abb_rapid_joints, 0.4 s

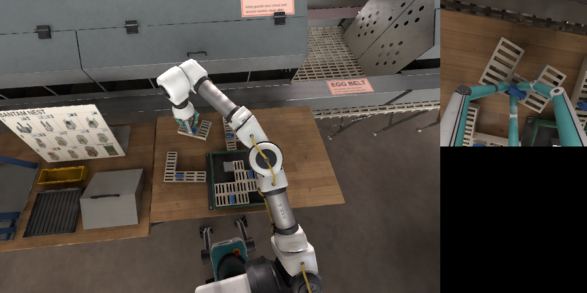R joints 137 0 -103 35 -67 101 -28, 776 51 74, 0 0 -100, -47 -88 0, 14, tips 0 -15 200, 12 6 201, -11 6 201. Torso joints 74. Base. Camera 412 -15 722, 35 -8 -93, -22 -98 0
MoveAbsJ [137.4,0.5,-102.7,35.2,-67.3,101.0,-27.6], vmax, fine, tool0;
g_MoveTo 14.1;
Set_thumb [0.0,-15.0,199.6];
Set_index [11.5,6.4,201.0];
Set_middle [-10.6,5.9,200.9];
Set_torso [74.1];
Set_base [0.0,0.0,0.0];

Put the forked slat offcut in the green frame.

MoveAbsJ [139.1,2.3,-102.2,38.8,-66.9,101.4,-21.9], vmax, fine, tool0;
g_MoveTo 0.3;
Set_thumb [0.0,-11.9,198.9];
Set_index [-2.4,2.9,196.6];
Set_middle [3.1,2.4,196.6];
Set_base [-0.1,0.2,0.0];
